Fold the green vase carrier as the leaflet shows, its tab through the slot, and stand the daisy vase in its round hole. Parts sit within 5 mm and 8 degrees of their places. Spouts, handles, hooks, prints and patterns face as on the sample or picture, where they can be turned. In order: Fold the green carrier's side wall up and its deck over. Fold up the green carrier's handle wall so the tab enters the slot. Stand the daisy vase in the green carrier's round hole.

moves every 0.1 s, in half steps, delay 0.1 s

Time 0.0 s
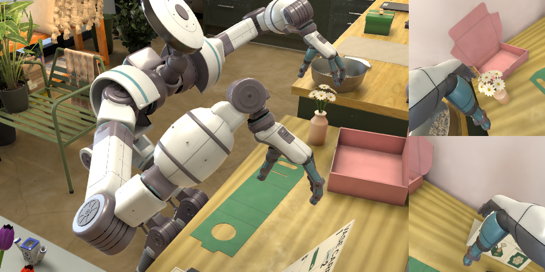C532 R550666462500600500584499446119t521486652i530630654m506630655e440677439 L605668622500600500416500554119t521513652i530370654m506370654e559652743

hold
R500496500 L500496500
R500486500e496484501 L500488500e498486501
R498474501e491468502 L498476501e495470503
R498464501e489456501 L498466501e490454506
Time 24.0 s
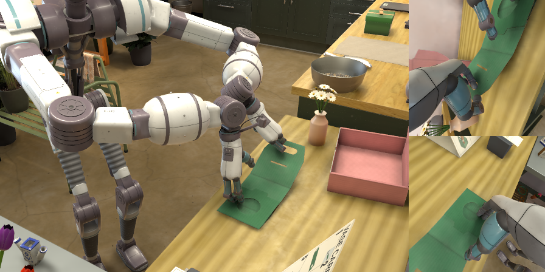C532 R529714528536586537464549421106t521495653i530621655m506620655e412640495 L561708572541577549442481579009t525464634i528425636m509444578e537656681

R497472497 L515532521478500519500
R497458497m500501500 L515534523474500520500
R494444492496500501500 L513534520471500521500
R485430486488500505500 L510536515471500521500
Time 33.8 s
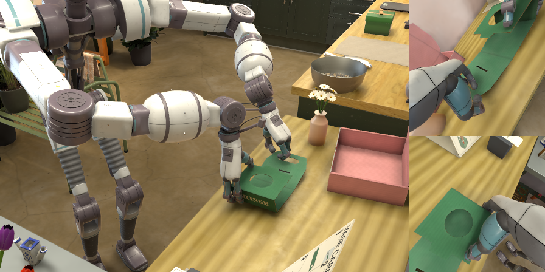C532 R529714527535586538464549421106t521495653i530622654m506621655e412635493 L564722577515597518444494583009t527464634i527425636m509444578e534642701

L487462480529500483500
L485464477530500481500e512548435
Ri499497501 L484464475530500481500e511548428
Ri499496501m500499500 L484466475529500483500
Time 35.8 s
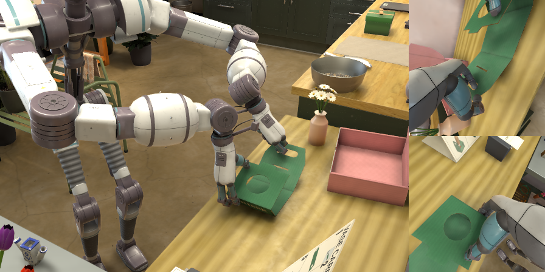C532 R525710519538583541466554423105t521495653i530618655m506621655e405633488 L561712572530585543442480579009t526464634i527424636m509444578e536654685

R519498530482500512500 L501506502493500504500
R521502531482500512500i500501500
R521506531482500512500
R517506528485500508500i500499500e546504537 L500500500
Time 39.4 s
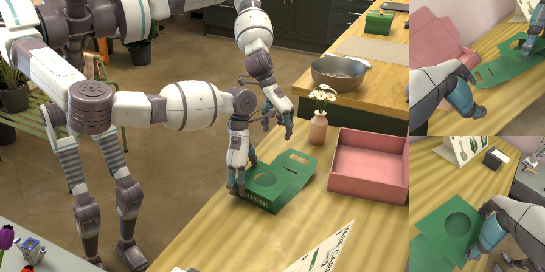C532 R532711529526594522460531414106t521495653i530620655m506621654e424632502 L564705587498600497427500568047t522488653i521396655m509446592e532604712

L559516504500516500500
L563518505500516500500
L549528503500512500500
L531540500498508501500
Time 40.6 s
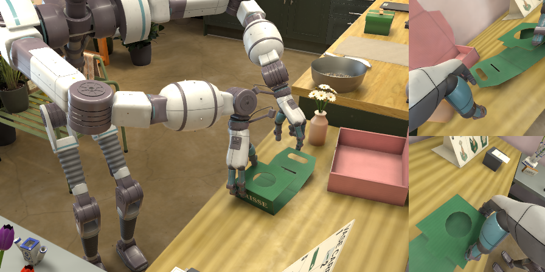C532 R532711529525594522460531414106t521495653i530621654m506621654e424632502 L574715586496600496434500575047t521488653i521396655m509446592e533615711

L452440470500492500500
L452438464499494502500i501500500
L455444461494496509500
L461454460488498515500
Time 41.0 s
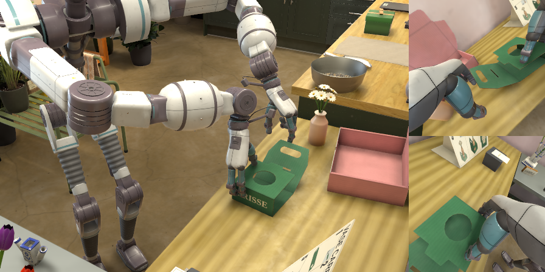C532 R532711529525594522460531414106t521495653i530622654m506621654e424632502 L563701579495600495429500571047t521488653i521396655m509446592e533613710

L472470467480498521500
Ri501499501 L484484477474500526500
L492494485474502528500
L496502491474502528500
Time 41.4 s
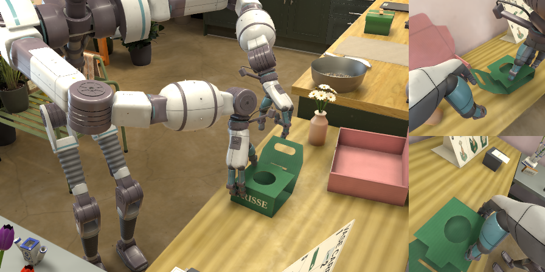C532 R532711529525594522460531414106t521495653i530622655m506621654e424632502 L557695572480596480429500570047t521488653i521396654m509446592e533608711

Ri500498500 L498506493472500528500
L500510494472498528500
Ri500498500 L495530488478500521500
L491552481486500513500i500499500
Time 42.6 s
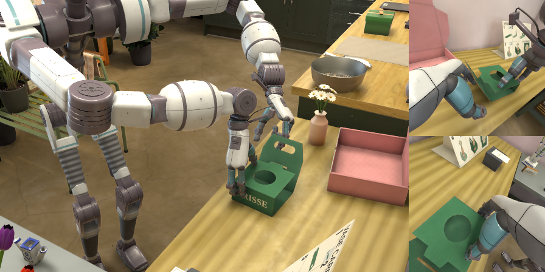C532 R532711529525594522460531414106t521495653i529621655m506621654e424632502 L554703567458581458429500570047t521488653i521395654m509446593e533615711

L502500501
hold
hold
hold
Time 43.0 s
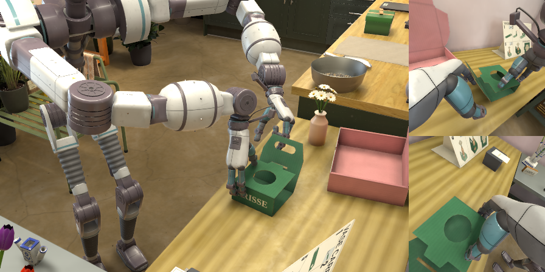C532 R532711529526594522460531414105t521495653i529620654m506621654e424632502 L554703567458581458429500570047t521488653i521396654m509446592e533615711

Ri501500500e501510502 L494500490503504497500
R501502502498500501500e502516507 L487498480505506495500
Re501514504 L482496476505506495500
L484494477504502495500
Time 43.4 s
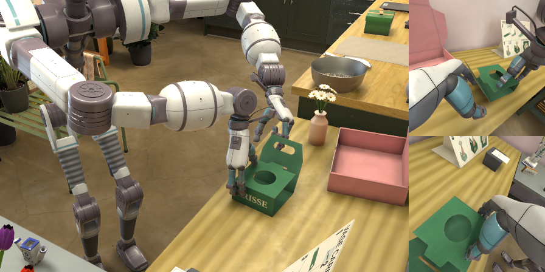C532 R532711529525594522459531414106t521495653i530621654m506621654e424634502 L553703565459582461430500572047t521488653i521396654m509446593e533619710

Ri500499501e499510502 L485494479
Re496518501 L488494484501500498500
R500502500498500501500 L492500490
R501504502495500505500 L495504495
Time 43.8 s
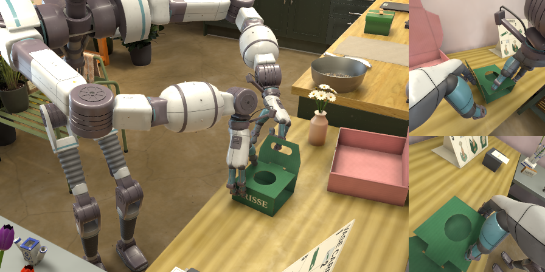C532 R532711530525594521459530414106t521495653i530622655m506621654e424636503 L549702561461584462431500572047t521488653i521396654m509446593e533624709

R503504503492498506500 L499504498
R503506503492498506500 L499506498
R503504503490500506500 L497506497
R503504503492500506500i500498500 L497506495
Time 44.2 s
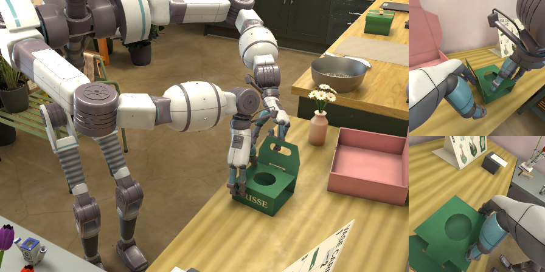C532 R532712530521596517459524412106t521494653i530621655m506621654e426636505 L549703560461584462431500572046t521488653i521396654m509446593e533626709

R501506502495500505500
hold
Rt500502501 Li500499501
hold
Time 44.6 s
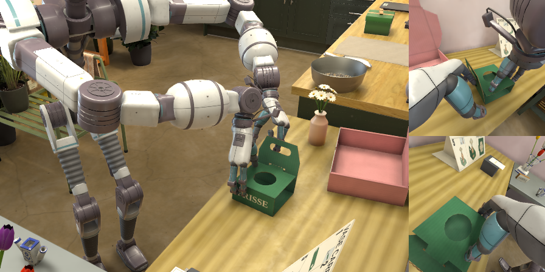C532 R532712530519597514458521412107t521493653i530620655m506621654e428635507 L549703559461584462431500572046t521488653i521397654m509446592e533627708

Rt500503501 L497500497
R498506499i499500499 L491500487i501499500e502510492
R497504497t500504500 L487498478
R497502495 L487498478
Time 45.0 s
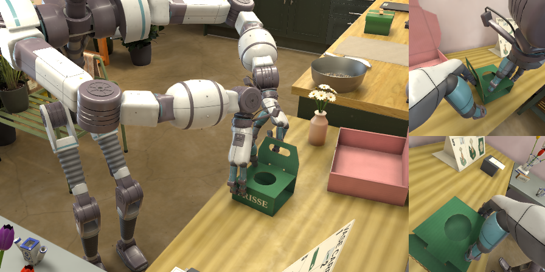C532 R532712530519597514458521412106t522494653i530620654m506621654e428635507 L547703558461584462431500572047t521488653i521396655m509446593e533628708

Ri500501500 L491500487
R500502500 L494500492i501499499
L495502495
Ri501499501
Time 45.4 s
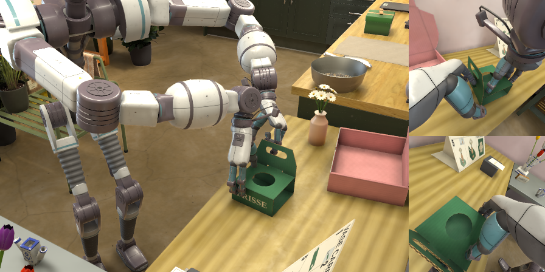C532 R532711529519597513458520411105t521496653i529622654m506621654e428634507 L545703555461584463431500572047t521488653i522395654m509446593e533632706

hold
Rt500500501
L501500498
Ri500498500
R501504502t501499500 Li500500501
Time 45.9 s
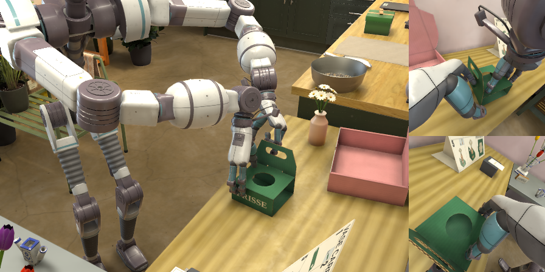C532 R532711529519597513458520411105t521496654i530622655m506621654e428634507 L545703555461584463431500572047t521488653i522395654m509446592e533632706

R503504505 L499502498
hold
hold
R501502502t500498499 L501502502
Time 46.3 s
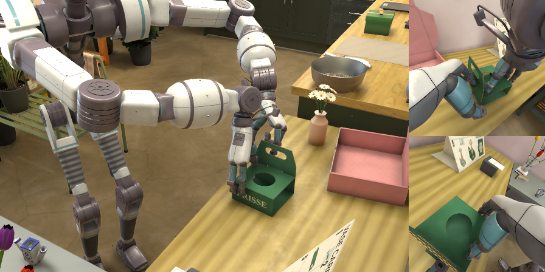C532 R532711530519597513458520412104t522496654i530621654m506621654e428634507 L545703555461584462431500572047t521488653i521395655m509446593e533633706

R502502501i501498501 L505500505i501501500
R500502500 L509500511
L513500514
R498502499i500501500 L508500510
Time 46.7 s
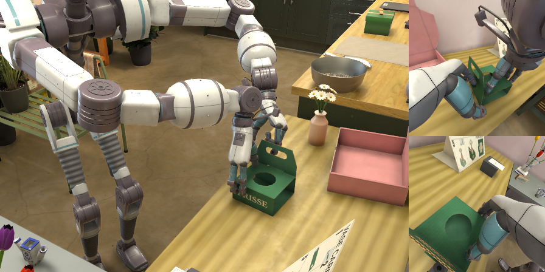C532 R532711530519597513458520411106t522494653i530620655m506621654e428634507 L546703556461584463431500572047t521488653i522396655m509446592e533631707

L503500505i499500500
hold
hold
R497488495t499501500 L508500508
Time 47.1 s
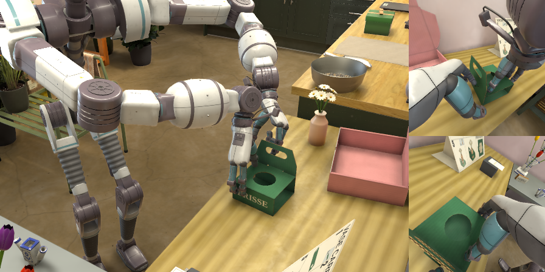C532 R532711530519597513458520411107t522494653i530621655m506621654e428634507 L547703557461584463431500573046t521488653i521396655m509446593e533629707

R494470492 L513496520
R488450492 L503480528
R483436495 L487466534502502501500
R478424496 L478452535
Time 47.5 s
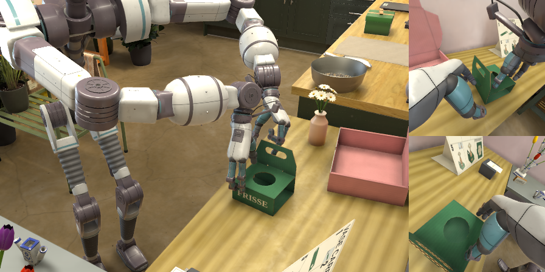C532 R530706528519597513458520411106t521495653i530621655m506621654e427631505 L549702561461584462431500572046t521488653i521396655m509446593e533622709

R474420497e480466474 L475446537
R472418495 L473446536
R474420497e483442479 L472448536
R476416498e484410481 L473444536
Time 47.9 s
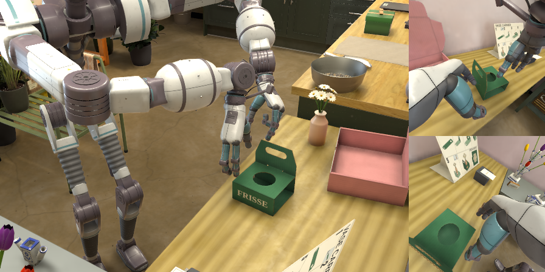C532 R525689528519597513458520411106t521495653i530621655m506621654e423623499 L544691569461584463431500573046t521488653i521396655m509446593e532599712

R478422498e485398486 L475450537
R485452500e488434491 L484470522
Re498474499 L494490507
hold
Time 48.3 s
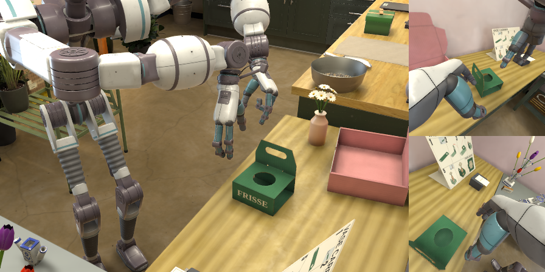C532 R520674528519597513458520411106t521495653i530621655m506621654e420605496 L539680576461584463431500573046t521488653i521396655m509446592e526579713

R505502497
hold
hold
R498496501 L496496501
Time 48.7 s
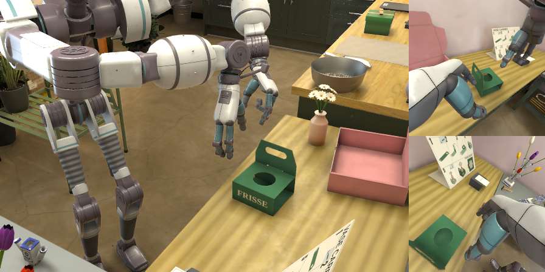C532 R521674527518597513458520411106t521495653i530621655m506621654e420605496 L540681576460584463431500573046t521488653i521396655m509446593e527579713

R498498499 L496498501
hold
hold
R500500500
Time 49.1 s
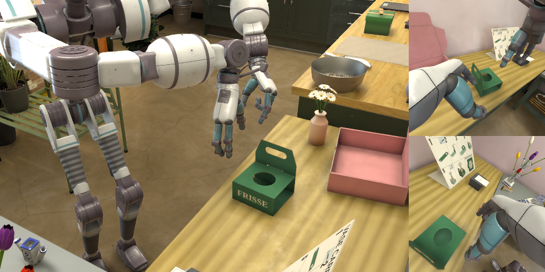C532 R520674527518597513458520411106t521495653i530621655m506621654e420605496 L539680576461584463431500573046t521488653i521396655m509446593e526579713

hold
B499501503
B494505513
B488512528
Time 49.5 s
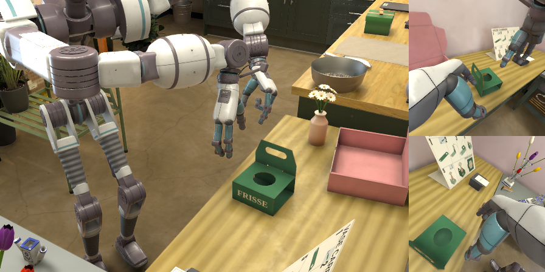C532 R520674527518597513458520411106t521495653i530621655m506621654e420605496 L539680576461584463431500573046t521488653i521396655m509446593e526579714

B481518544
L503498513 B476523557
B471526566
B469528571
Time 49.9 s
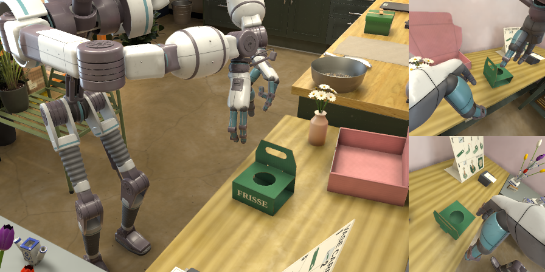C532 R533674554517597516469520407106t521495653i530621655m506621654e437605512 L546680605465584459423499564046t521488653i521396655m509446593e517578741

B469528571
L497498497 B470526568
B473523561
B478520551
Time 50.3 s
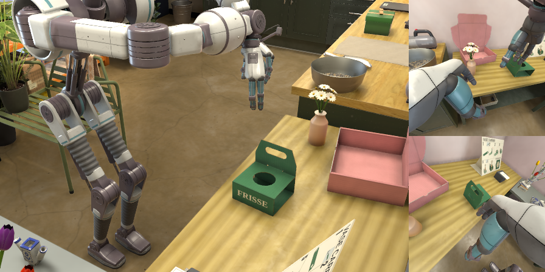C532 R548674613513598518491519402106t521495653i530621655m506621654e467605553 L549680665476584451410500545046t521488653i521396655m509446593e486578793

B485515537
B491509522
hold
hold
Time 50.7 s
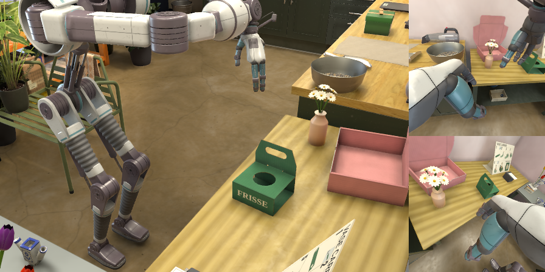C532 R550673638511598519501519402106t521495653i530621655m506621654e473605566 L545680690481584449407500536047t521488653i521396655m509446592e474578807

hold
hold
hold
hold
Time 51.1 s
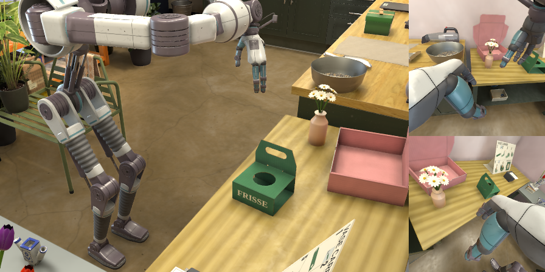C532 R550674636511597520501520402106t521495653i530621655m506621654e473605565 L546680688480584450407500536046t521488653i521396655m509446593e475579807

hold
hold
hold
hold
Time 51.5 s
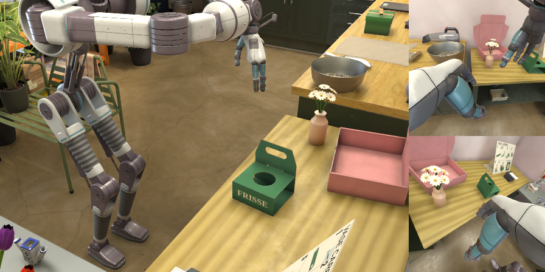C532 R550674637511597519501520402106t521495653i530621655m506621654e473605565 L546680689480584450407500536046t521488653i521396655m509446593e475579807

R516506488498502491500
R534514474494502484500
R550522460492504475500
R558526454489506470500
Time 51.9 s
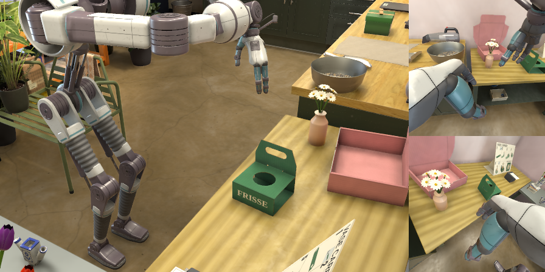C532 R554675634517597518501518402106t521495653i530621655m506621654e473605565 L546680689480584450407500536046t521488653i521396655m509446593e475579807

R562530448490506468500
R564528449491506466500
R566528450489506466500
R564528449489506466500
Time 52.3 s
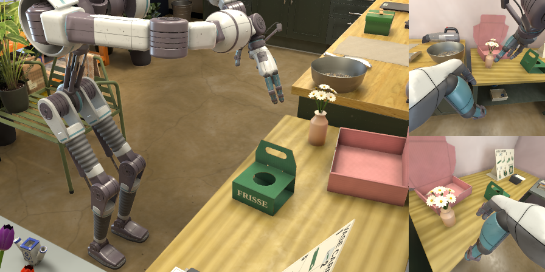C532 R570681622541591509500510400106t521495653i530621655m506621654e472608563 L546680689480584450407500536046t521488653i521396655m509446593e475579807

R563530451489506466500
R563530451490506468500
R555526457491506471500
R542520466492504477500
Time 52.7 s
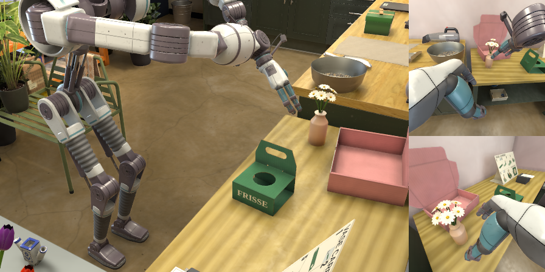C532 R584687611560580500497502400106t521495653i530621655m506621654e473613565 L546680689480584450407500536046t521488653i521396655m509446593e474579807

R523512484495502486500
hold
R500498500
hold
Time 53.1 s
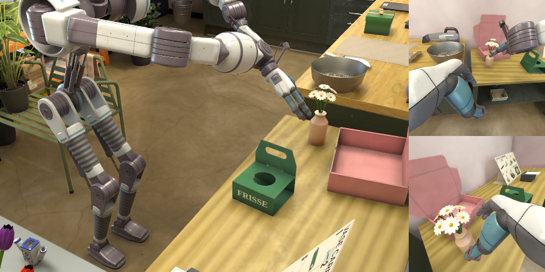C532 R589689608566575497496500400106t521495653i530621655m506621654e473615566 L546680689480584450407500536046t521488653i521396655m509446593e474579807

hold
hold
R502502501
R502502501
R502502501
